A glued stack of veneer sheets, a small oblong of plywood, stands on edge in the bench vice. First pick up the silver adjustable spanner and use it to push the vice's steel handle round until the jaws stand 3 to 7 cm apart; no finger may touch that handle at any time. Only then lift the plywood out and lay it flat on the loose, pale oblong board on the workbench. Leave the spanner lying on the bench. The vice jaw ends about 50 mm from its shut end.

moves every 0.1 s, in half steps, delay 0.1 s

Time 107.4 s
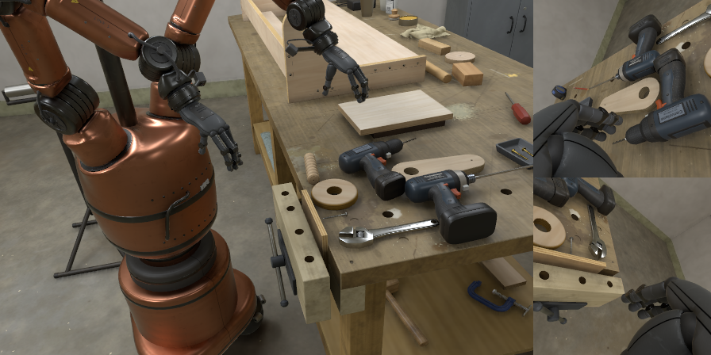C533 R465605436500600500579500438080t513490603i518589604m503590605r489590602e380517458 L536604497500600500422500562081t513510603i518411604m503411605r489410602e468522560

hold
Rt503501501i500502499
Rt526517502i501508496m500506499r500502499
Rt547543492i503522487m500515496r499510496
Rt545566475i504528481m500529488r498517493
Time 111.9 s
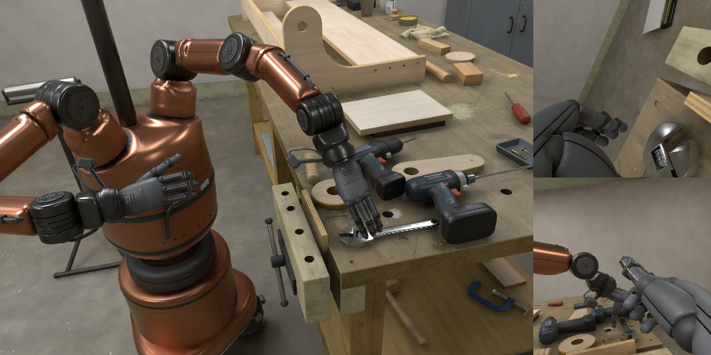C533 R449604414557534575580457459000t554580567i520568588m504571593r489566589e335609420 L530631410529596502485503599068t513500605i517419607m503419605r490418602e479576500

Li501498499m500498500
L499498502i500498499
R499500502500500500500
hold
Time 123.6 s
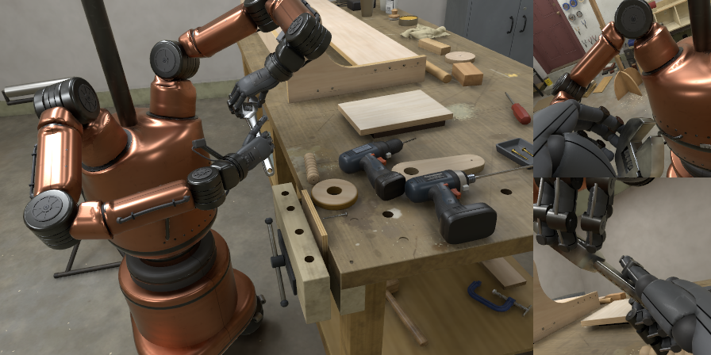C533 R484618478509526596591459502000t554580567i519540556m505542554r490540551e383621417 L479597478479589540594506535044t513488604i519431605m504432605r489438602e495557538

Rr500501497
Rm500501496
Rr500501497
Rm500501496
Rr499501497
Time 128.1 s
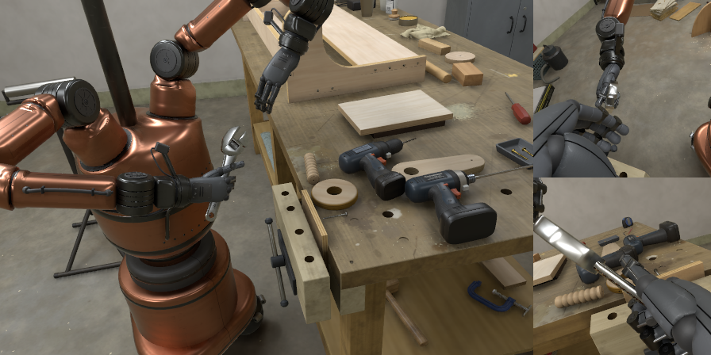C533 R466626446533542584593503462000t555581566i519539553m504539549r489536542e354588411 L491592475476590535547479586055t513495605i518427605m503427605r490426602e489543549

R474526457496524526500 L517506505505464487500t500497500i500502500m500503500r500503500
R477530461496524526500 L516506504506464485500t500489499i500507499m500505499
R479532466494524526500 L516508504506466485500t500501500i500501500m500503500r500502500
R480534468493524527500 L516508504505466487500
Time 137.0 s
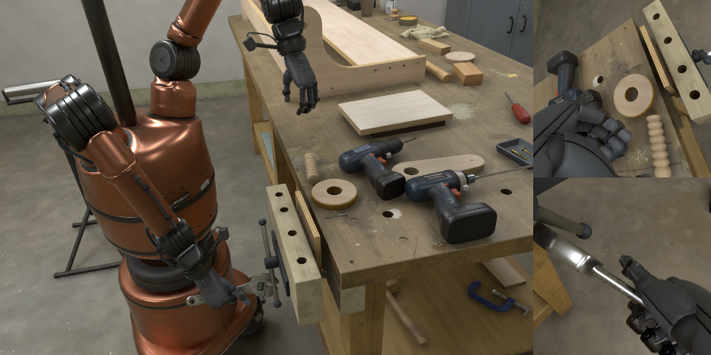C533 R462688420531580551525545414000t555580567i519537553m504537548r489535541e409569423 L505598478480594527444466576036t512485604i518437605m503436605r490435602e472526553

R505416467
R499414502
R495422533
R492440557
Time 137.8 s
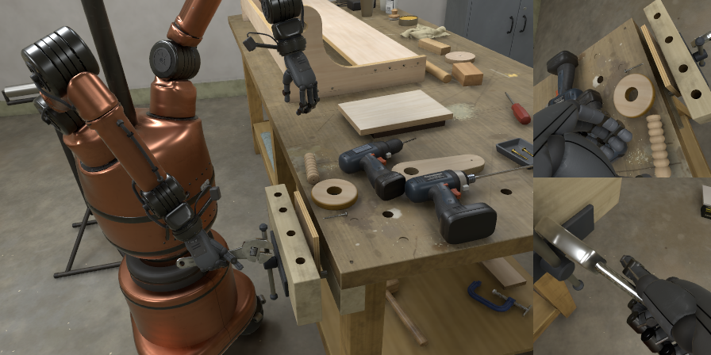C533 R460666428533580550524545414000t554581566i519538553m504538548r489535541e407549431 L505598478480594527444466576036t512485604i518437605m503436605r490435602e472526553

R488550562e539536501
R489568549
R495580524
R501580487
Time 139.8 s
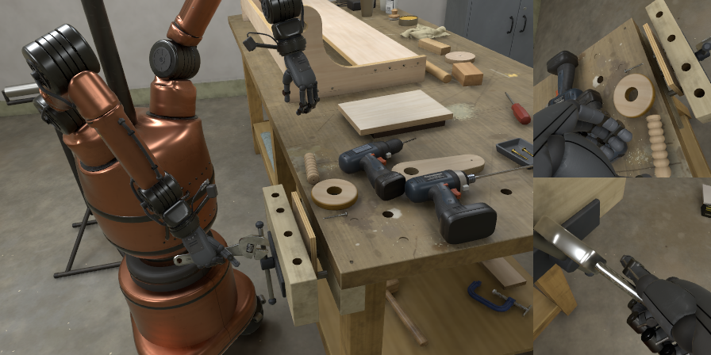C533 R458667431533580550524545414000t554581566i519538552m504538548r489535541e407548432 L505598478480594527444466576036t512485604i518437605m503436605r490435602e473525553

R489564554r500503497
R494578530
R498582499
R504572465
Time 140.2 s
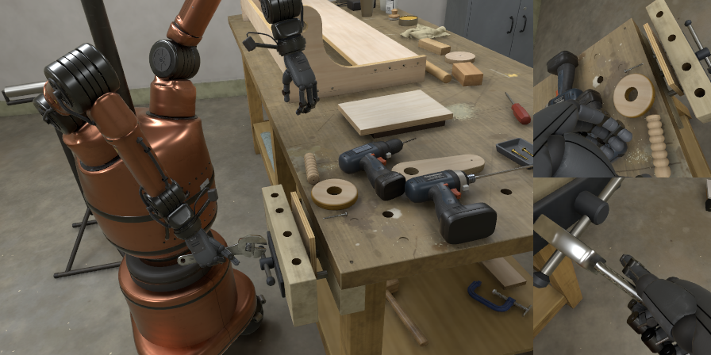C533 R456681441534579551524544414000t555581566i519538552m504538547r489535541e415563428 L505598478480594527444466576036t512485604i518437605m503436605r490435602e473525553

R507554440
R508528428
R510504422
R511480425
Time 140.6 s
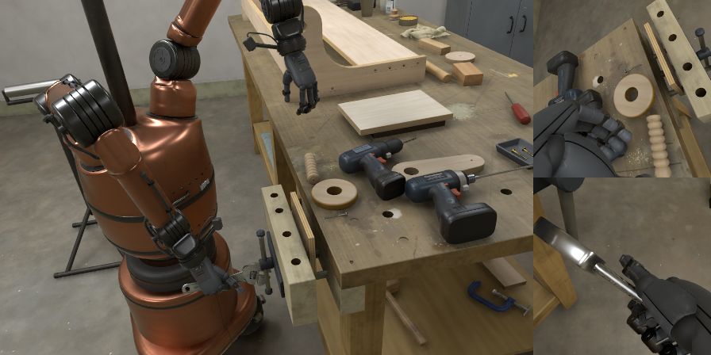C533 R457691431533580551525545414000t555581566i519537552m504538547r489535541e412571424 L505598478480594527444466576036t512485604i518437605m503436605r490435602e473525553

R509462430
R506442442m501503496
R506424453
R504414484
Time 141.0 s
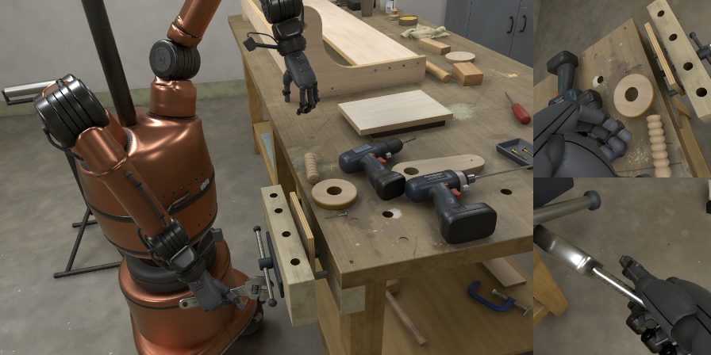C533 R459685417532580551525545414000t554581567i519537553m504537548r489535540e407567422 L505598478480594527444466576036t512485604i518437605m503436605r490435602e473525553

R498416516
R494428547
R491448565
R490474567
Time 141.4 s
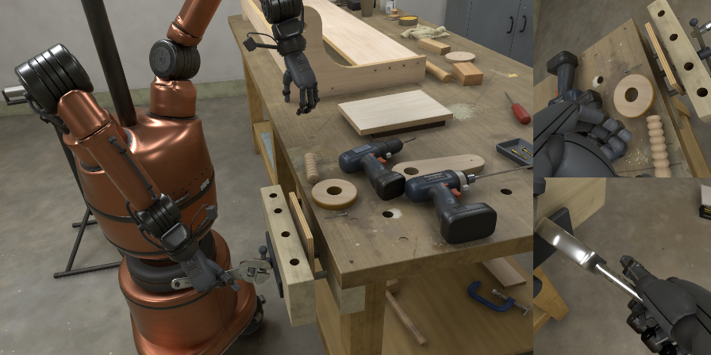C533 R458668420533580550524545414000t554581566i519538552m504537547r489535540e404550429 L505598478480594527444466576036t512485604i518437605m503436605r490435602e473525553

R489494560
R490504546
R494504530
R496502516
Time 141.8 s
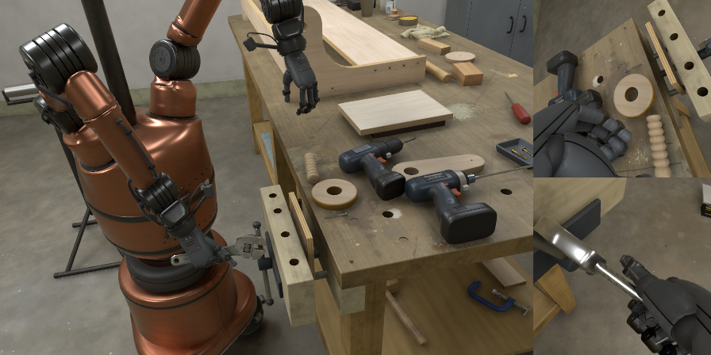C533 R457666430533580550524545414000t554581566i519538552m504537547r489535540e406548431 L505598478480594527444466576036t512485604i518437605m503436605r490435602e473525553

hold
R498502506
hold
R496500505
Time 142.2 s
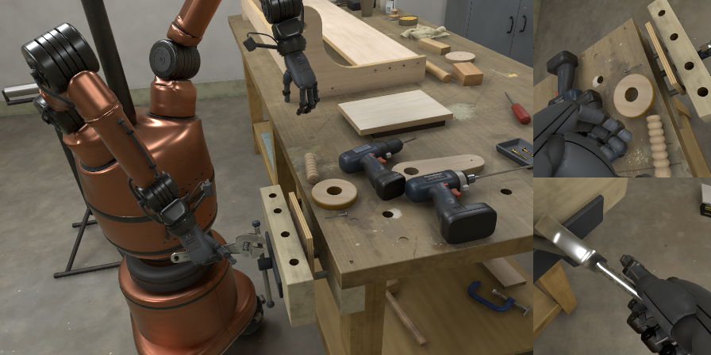C533 R457667431534580550523544414000t554581566i519538552m504537547r489535541e406548432 L505598478480594527444466576036t512485604i518437605m503436605r490435602e473525553

R486500503
R476496501e489492500
R468486500
R468474498496496500500
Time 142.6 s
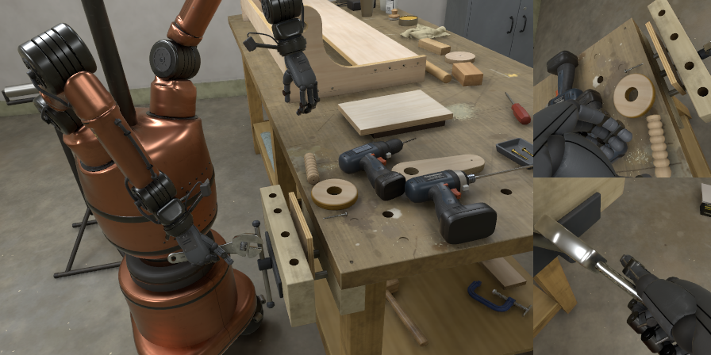C533 R454666431534580550524545414000t554581566i519538552m504537547r489535541e405547431 L505599478480594527444466576036t512485604i518437605m503436605r490435602e473525553

R472456495493496501500
R476438497490496503500
R481420499490496503500
R489410500488494502500
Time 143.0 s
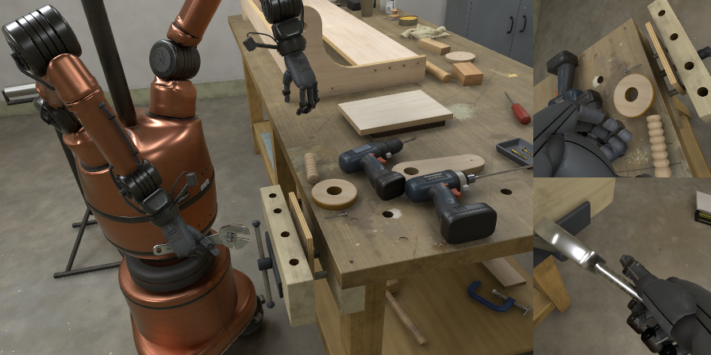C533 R447656431531583547525540412000t554581566i519538552m504537547r489535540e397534439 L505598478480594527444466576036t512485604i518437605m503436605r490435602e473526553

R501408498486492503500
R514414497486492503500
R533426494483492504500
R549438490481492505500
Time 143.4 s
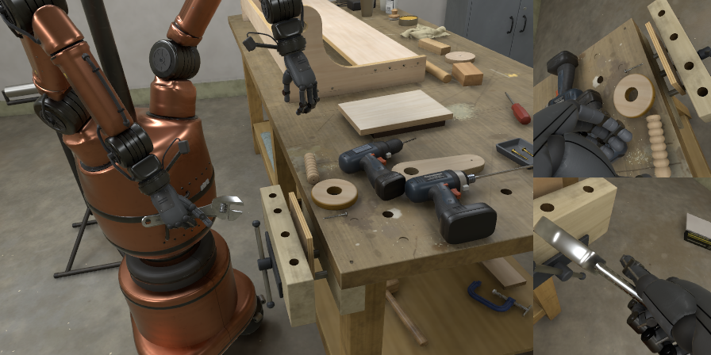C533 R448637430527587540529532410000t554581566i519538552m504537547r489535540e394522454 L505598478480594527444466576036t512485604i518437605m503436605r490435602e473526553

R569450485479490504500
R585460483477490504500
R592470481476490505500
R596478481476490505500
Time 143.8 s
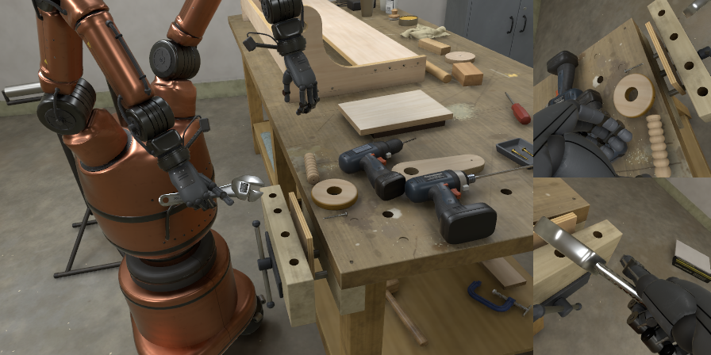C533 R461628426522593529534521408000t554581566i519538552m504537547r489535540e403521465 L505598478480594527444466576036t512485604i518437605m503436605r490435602e473526553

R596486481477490504500
R595494478480490502500
R593502478482492501500
R593508478484492502500
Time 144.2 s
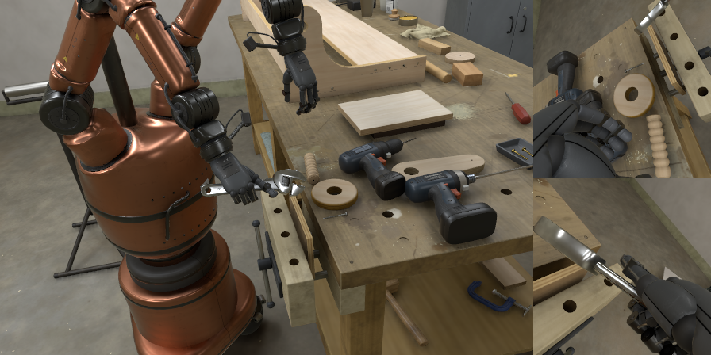C533 R482626421516598515541507409000t554581566i519538552m504537547r489535540e420528475 L505598478480594527444466576036t512485604i518437605m503436605r490435602e472526553

R593512478484492502500
R593512478485494500500
R591512477487494501500
R591512477486494503500
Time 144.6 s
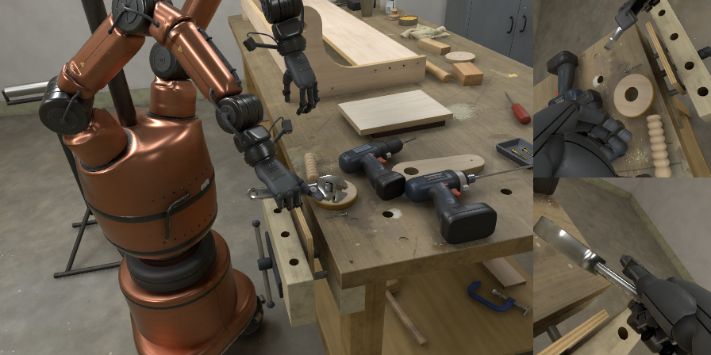C533 R502629416513599505546498411000t554581566i519538552m504537547r489535540e434542478 L505598478480594527444466576036t512485604i518437605m503436605r490435602e472526553

R589514478484494502500
R583516482485492500500
R573520486485492500500
R560524490487494499500
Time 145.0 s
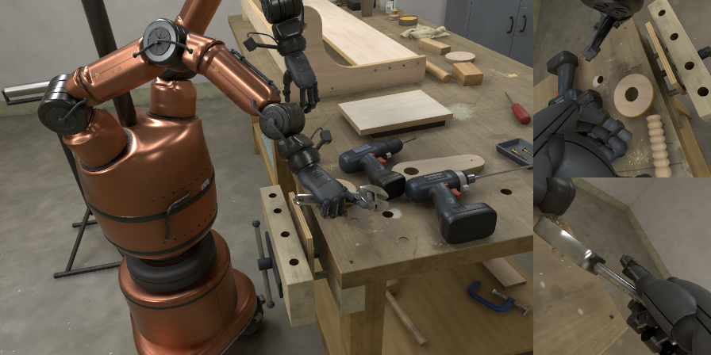C533 R521633411510599495550490414000t554581566i519538552m504537547r489535540e445561476 L505598478480594527444466576036t512485604i518437605m503436605r490435602e472526553

R545528495489496500500
R531530498491496501500
R518528503494496500500
R510524502496498498500
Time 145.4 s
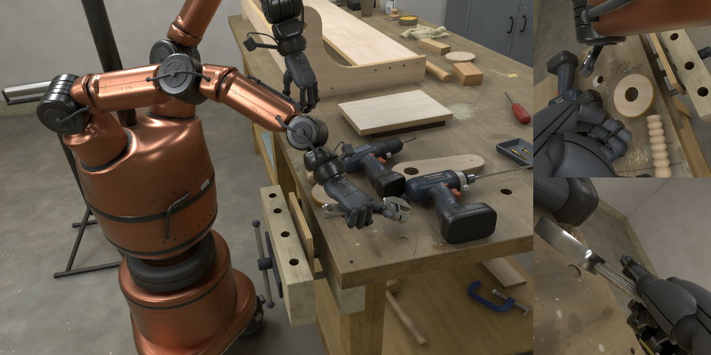C533 R532641409509599487554484417000t554581566i519538552m504537547r489535540e449580473 L505598478480594527444466576036t512485604i518437605m503436605r490435602e473526553

R506518502
R502512501
hold
hold
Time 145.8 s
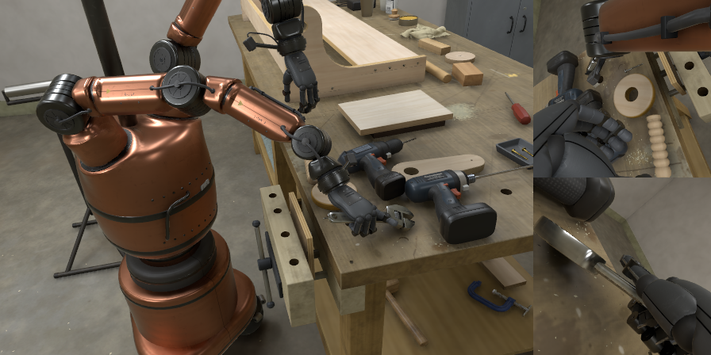C533 R533645409510598485554482418000t555581566i519538552m504537547r489535540e449583472 L505598478480594527444466576036t512485604i518437605m503436605r490435602e473526553

hold
Ri500499499m500501497
Rt501498502i499498518m500495508r501499501
Rt501497504i500520543m500502540r502493525
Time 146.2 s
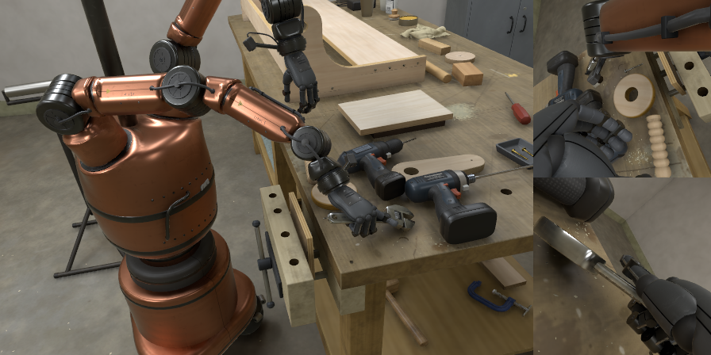C533 R533645409510598486554482418000t555581566i519537553m504537548r489535541e449583472 L505598478480594527444466576036t512485604i518437605m503436605r490435602e473526553

Rt502496504i505563541m500542559r501517556
R498500499t502495505i510582510m500594530r495568553
Ri509562486m501593493r490596511
R496508498499500502500t501497502m502562472r490576476
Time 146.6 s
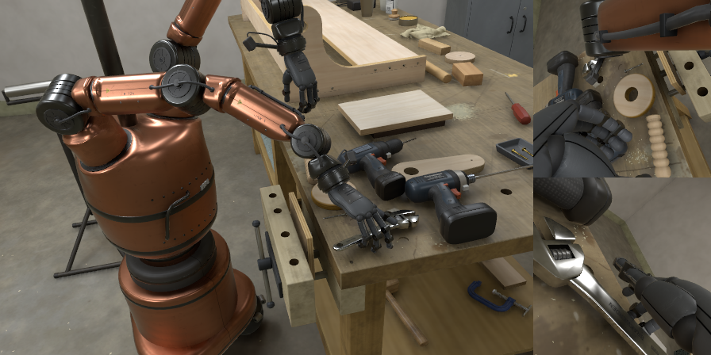C533 R533644410510598485554482418012t557576572i525605594m504597606r488572604e449582472 L505598478480594527444466576036t512485604i518437605m503436605r490435602e473526553

Ri502510489m501518483r495532476
hold
Rr500501499
R499492502
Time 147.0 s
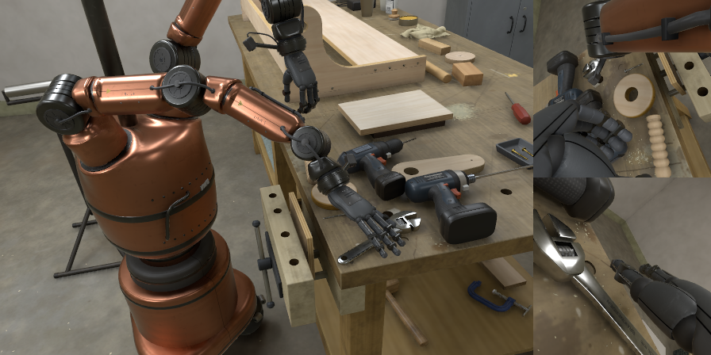C533 R533645409510598485554482418040t557574573i528622579m505632582r481625578e449583472 L505598478480594527444466576036t512485604i518437605m503436605r490435602e473526553

R500480500
R496470498
R493462495500498500500
R486456486500494500500
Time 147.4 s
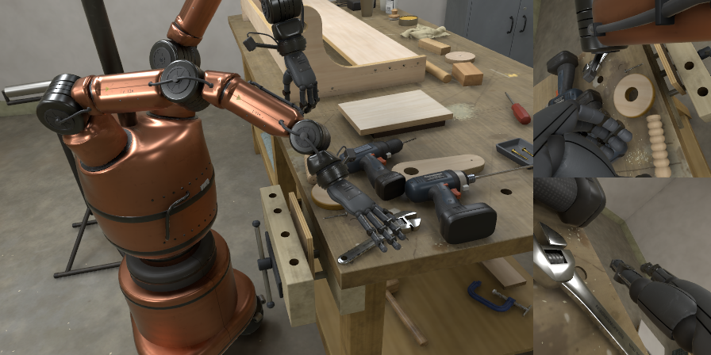C533 R533640409510598485554482418041t558574573i528622579m505632582r481625578e449580473 L505598478480594527444466576036t512485604i518437605m503436605r490435602e473526553

R474454474500490500500
R460454460500484500500
R448456447500480500500
R436458435500476500500 L499504491501496498500
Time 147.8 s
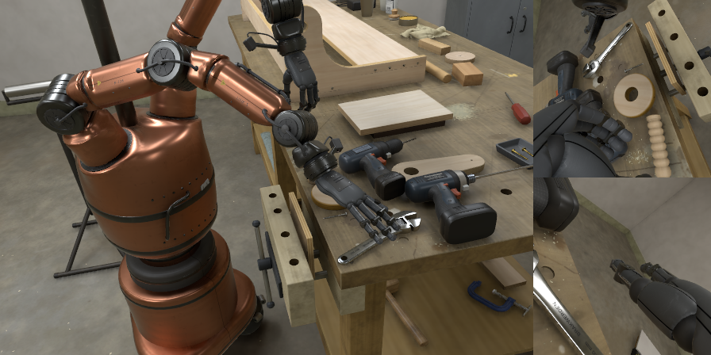C533 R526630402511598486562482424041t558574573i528622578m505632582r481625578e445568470 L505598478480594527444466576036t512485604i518437605m503436605r490435602e473526553

R430462428502474501500 L499510480500488496500
R427462425502472501500 L497516471498482495500
R427460425500470500500 L495522464496478494500
R427458425500470500500 L498526456497472492500e505510461
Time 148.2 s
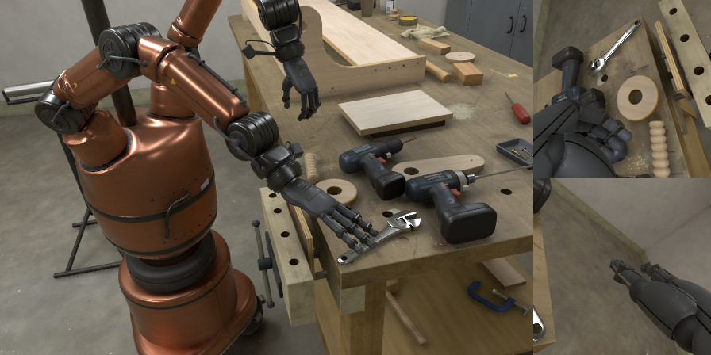C533 R512622387514598489576482437041t558574573i528622578m505632582r481625578e431553452 L505601473480595524436468570036t512485604i518437605m503436605r490435602e473526550

R427460425500472500500 L499530450496468490500e504514452
R433464432500474500500 L498532445496466488500
R441466439500474500500 L497532445496466488500
R451470450500478500500 L496530446496466490500
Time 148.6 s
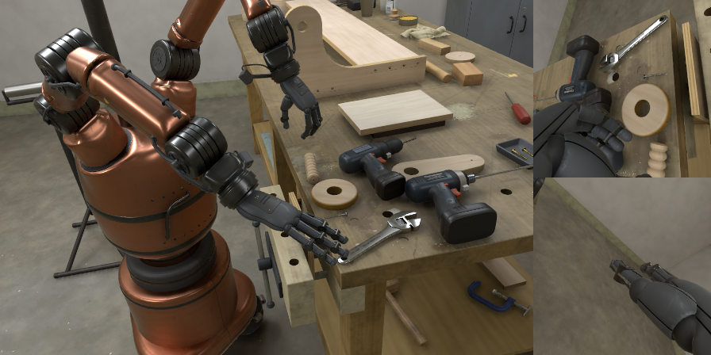C533 R497614372516598491587482454041t558574573i528622578m505632582r481625578e411551433 L505608462482597517419476553036t512485604i518437605m503436605r490435602e473529539

R460478460500484500500 L498532447496466490500
R475488477500490500500 L498532447494466489500
R489494491 L498532445494466489500
L498532445496466488500
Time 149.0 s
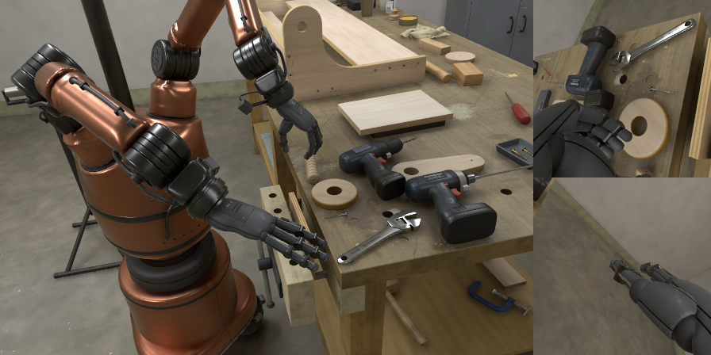C533 R489610364517598493592482464041t558574573i528622578m505632582r481625578e402555425 L504615450487599509406484531036t512485604i518437605m503436605r490435602e471533525

L498532447496466488500
L496532446496468490500
L497532445496468490500
L497530449496468490500
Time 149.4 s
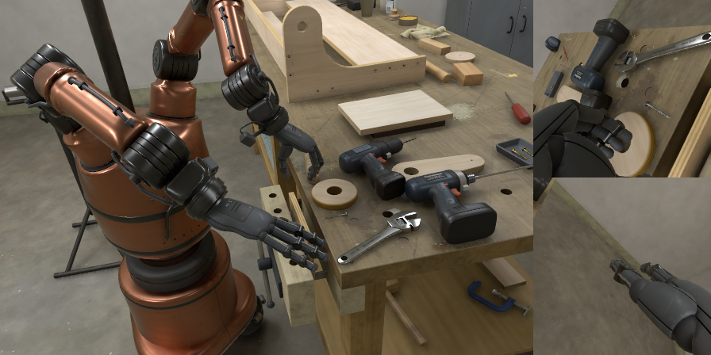C533 R489609364517598493591482464041t558574573i528622578m505632582r481625578e402555425 L504622438493600504401493507036t512485604i518437605m503436605r490435602e466542509

L497526455496472490500
L497520464497478492500
L499516471498482495500
L499510482498488495500
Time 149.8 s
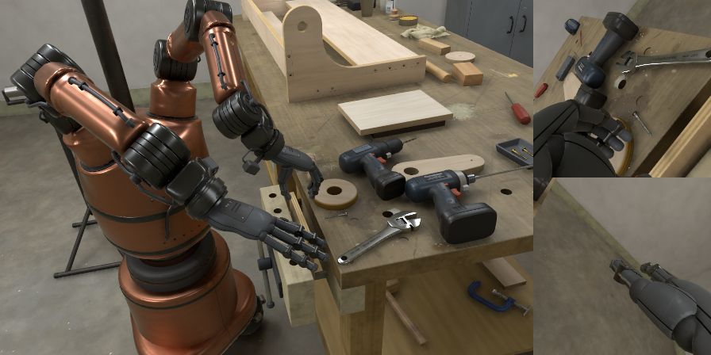C533 R489609364517598493591482464041t558574573i528622578m505632582r481625578e402555425 L504628428499600501401499486036t512485604i518437605m503436605r490435602e461555495

L499504493499496497500
hold
hold
hold
